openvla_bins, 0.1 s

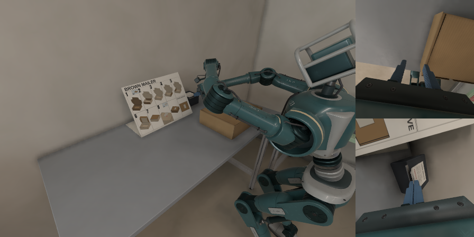R 132 -175 1304, -54 15 83, -38 -92 -8, 0. L 184 -69 949, 11 90 41, 78 -34 53, 44. Base. Camera 624, -2 -86 -52

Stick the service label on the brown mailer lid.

128 127 127 128 128 128 5 128 128 128 128 128 128 101 128 128 128
